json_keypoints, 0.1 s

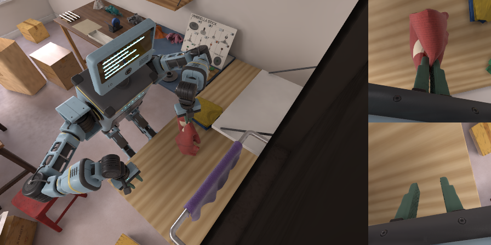R 466 -291 943, 17 17 -97, -17 -97 -20, 36. L 491 72 1047, 0 0 -100, 56 83 0, 5. Base. Camera 862 -385 1854, -38 44 -81, 79 61 -4
{"right": {"points": [446.2, -311.4, 1059.7, 471.0, -264.3, 948.6, 461.5, -317.9, 937.7]}, "left": {"points": [490.4, 72.1, 1166.9, 497.6, 81.8, 1046.8, 483.9, 61.4, 1046.9]}, "base": [0.0, 0.0, 0.000]}

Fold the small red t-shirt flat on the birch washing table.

{"right": {"points": [446.2, -311.4, 1059.8, 471.0, -264.3, 948.7, 461.5, -317.9, 937.8]}, "left": {"points": [490.7, 78.9, 1168.6, 495.0, 87.5, 1048.6, 486.1, 69.5, 1048.6]}, "base": [0.1, 0.0, 0.000]}
